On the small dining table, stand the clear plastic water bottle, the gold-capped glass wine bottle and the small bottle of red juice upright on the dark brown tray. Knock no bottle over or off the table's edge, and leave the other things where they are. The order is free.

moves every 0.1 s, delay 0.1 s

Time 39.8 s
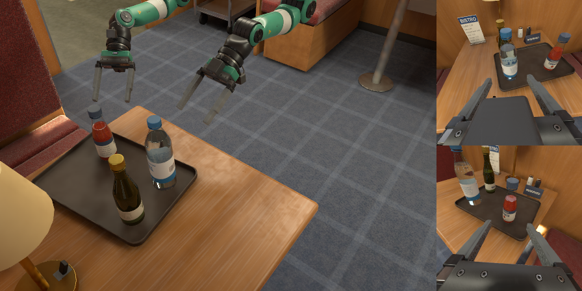C544 R424649448495551414400500506080e464612549 L483639417445554436424500565080e557606503

done
